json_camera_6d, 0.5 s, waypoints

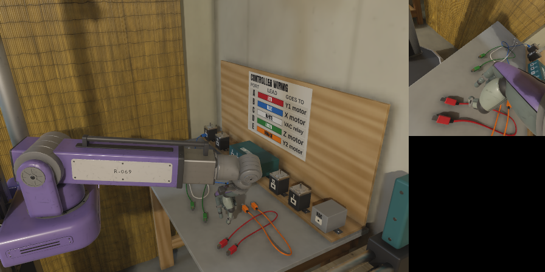R 67 270 1002, 3 97 23, -50 -18 85, 11, tips 15 27 122, 15 68 123, 6 37 87, -8 31 78, -18 32 70. Base. Camera 716, -4 -92 -39
{"arm": {"position": [0.067, 0.270, 1.002], "rotation": [-0.867, 0.144, -0.477, -0.497, -0.183, 0.848], "gripper": 0.011, "thumb": [0.015, 0.027, 0.122], "index": [0.015, 0.068, 0.123], "middle": [0.006, 0.037, 0.087], "ring": [-0.008, 0.031, 0.078], "little": [-0.018, 0.032, 0.070]}, "base": [0.000, 0.000, 0.000]}

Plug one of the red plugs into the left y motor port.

{"arm": {"position": [0.070, 0.306, 0.979], "rotation": [-0.733, 0.098, -0.673, -0.671, -0.264, 0.692], "gripper": 0.011, "thumb": [0.014, 0.027, 0.121], "index": [0.015, 0.069, 0.123], "middle": [0.006, 0.037, 0.087], "ring": [-0.008, 0.031, 0.078], "little": [-0.018, 0.033, 0.071]}, "base": [0.000, 0.000, 0.000]}
